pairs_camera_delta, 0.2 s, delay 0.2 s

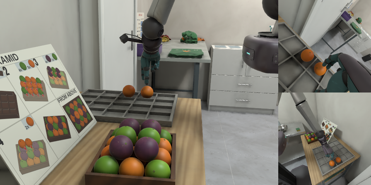R 28 -55 1169, -1 97 26, -3 -26 97, 65, tips 15 7 125, 24 87 125, 7 87 126, -10 40 66, -22 39 60. Base. Camera 1205, 1 -96 -27

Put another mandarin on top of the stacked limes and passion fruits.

position x=+7 y=+0 z=+59 rotation rx=+0.4 ry=+3.7 rz=+1.0 thumb thumb_x=+0 thumb_y=+0 thumb_z=+0 index index_x=+0 index_y=+0 index_z=+0 middle middle_x=+0 middle_y=+0 middle_z=+0 ring ring_x=+0 ring_y=+0 ring_z=+0 little little_x=+0 little_y=+0 little_z=-1 | base forward=+0 left=+0 turn_left=+0.0
